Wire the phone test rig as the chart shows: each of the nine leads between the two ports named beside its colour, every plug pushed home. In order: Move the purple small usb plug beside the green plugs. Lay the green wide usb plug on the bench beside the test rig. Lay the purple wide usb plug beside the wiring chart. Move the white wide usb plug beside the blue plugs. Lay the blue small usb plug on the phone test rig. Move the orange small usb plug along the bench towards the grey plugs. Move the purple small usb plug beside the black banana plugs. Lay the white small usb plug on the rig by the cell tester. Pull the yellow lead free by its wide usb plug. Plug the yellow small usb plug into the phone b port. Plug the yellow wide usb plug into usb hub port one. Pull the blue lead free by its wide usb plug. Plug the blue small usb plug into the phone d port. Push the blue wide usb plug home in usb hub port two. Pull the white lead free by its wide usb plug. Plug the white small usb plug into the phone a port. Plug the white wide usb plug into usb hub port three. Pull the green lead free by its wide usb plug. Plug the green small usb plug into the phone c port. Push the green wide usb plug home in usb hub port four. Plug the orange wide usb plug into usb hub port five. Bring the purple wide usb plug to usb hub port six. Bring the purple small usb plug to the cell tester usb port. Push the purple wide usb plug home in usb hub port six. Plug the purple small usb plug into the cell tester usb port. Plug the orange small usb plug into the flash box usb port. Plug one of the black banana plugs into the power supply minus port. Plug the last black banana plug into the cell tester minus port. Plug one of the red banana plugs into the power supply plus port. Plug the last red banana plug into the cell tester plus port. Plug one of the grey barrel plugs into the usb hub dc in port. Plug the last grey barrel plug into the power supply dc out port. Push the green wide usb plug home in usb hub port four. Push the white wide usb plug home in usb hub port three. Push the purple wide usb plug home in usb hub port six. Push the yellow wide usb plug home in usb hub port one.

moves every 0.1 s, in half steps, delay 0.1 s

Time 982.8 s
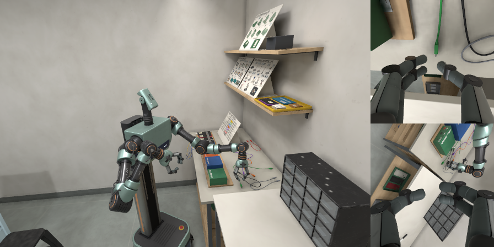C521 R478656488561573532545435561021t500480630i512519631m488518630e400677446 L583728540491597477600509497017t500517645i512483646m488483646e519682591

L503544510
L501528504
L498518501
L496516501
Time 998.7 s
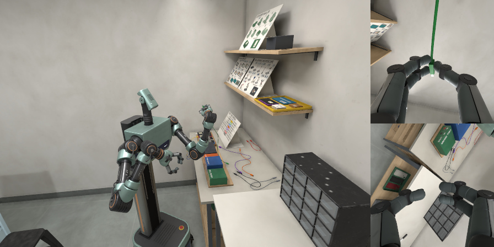C521 R478656488561573532545435561021t500480630i512519631m488518630e400677447 L529612624491499600408537492003t500510645i512490646m488490647e507686577

hold
hold
hold
hold
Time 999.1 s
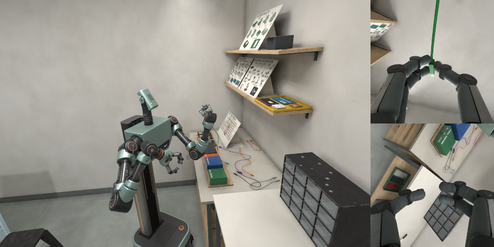C521 R478656488561573532545435561021t500480630i512519631m488518630e400677447 L529612624491499600408537492003t500510645i512490646m488490647e507686577

R498498501 L498496504
R499500498500502500500 L498490504501498502500
R499500496 L498484504503494500500
R499500496501504502500 L498480504503492500500
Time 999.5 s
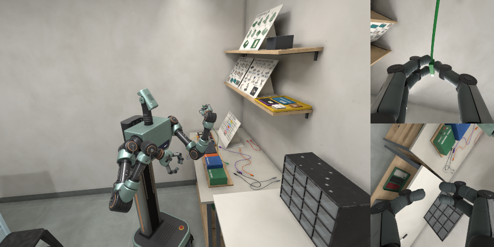C521 R478656487561573531546435561021t500480630i512519631m488518630e400677446 L529612624490499600407537491003t500510645i512490646m488490647e507686577

R501500494501504502500 L498476504503490500500
R501500492501506502500 L498472504504490499500
R501500489500506503500 L498466504503490500500
R500500487501508504500 L498460504503492503500
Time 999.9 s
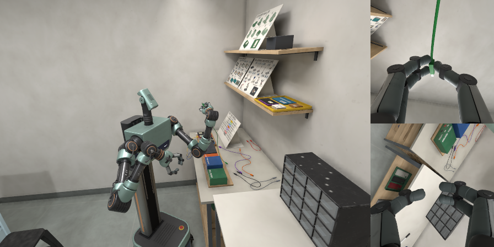C521 R479657486561573530548435559021t500480630i512519631m488518630e399676446 L529607624484496599408537486003t500510645i512490646m488490647e512683580

R501500486503508503500 L500456503498498507500
R500502482503510503500 L501450502495506509500
R499502480501510504500 L503444503493510514500
R499502477501512504500 L505438503493512516500
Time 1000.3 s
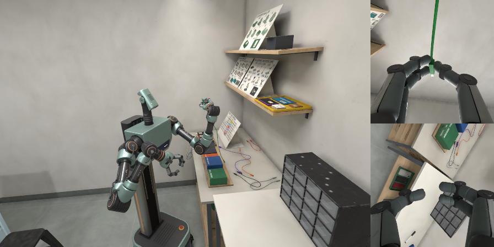C521 R479657482561574528553436555021t500480630i512519631m488518630e398675446 L529598624482497598407533484003t500510645i512490646m488490647e517675578

R502504477503512503500 L511436504493510516500
R502504475503512503500 L517434502493510516500
R501504473501514504500 L524438501494512515500
R500504474501514504500 L531448497497518513500
